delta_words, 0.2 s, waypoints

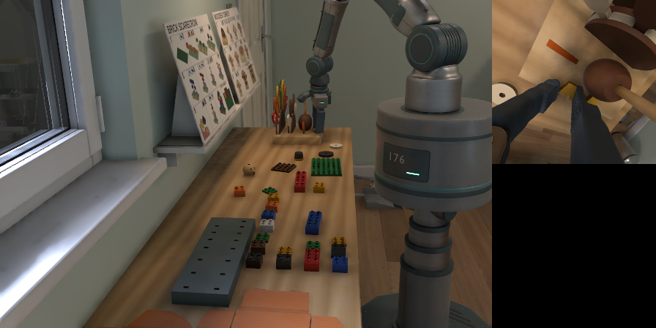R 252 524 1999, -1 99 16, -7 -16 98, 25. Base. Camera 569, -1 31 95, 100 4 0

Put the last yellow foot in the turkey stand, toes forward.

R right 0 ccw 1 open 6 B500500500
